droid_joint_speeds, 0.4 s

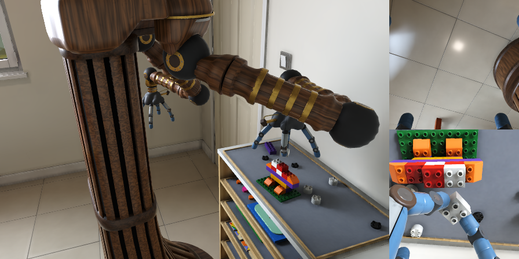R joints 53 73 -103 127 68 -90 30, 514 -166 154, 1 1 -100, 71 71 1, 25, tips 0 -21 177, 120 0 175, 1 23 177, -120 0 176. L joints 10 44 92 104 -44 -99 38, 250 731 14, 0 -1 -100, 86 -50 0, 195, tips 0 110 179, 110 0 179, 0 -110 179, -110 0 179. Torso joints 413. Base. Camera -238 -1031 767, 36 83 -42, 91 -41 -4

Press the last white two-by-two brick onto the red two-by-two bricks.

[0.39, -0.15, -0.01, 0.16, -0.11, -0.16, 1.00, 0.95, 0.000, 0.000, 0.000, -0.005, 0.000, 0.002, 0.000, 0.000, 0.000, 0.005, 0.000, 0.001, 0.00, 0.00, 0.00, 0.00, 0.00, 0.00, 0.00, 0.00, 0.000, 0.000, 0.000, 0.000, 0.000, 0.000, 0.000, 0.000, 0.000, 0.000, 0.000, 0.000, -0.001, 0.000, 0.000, 0.000]
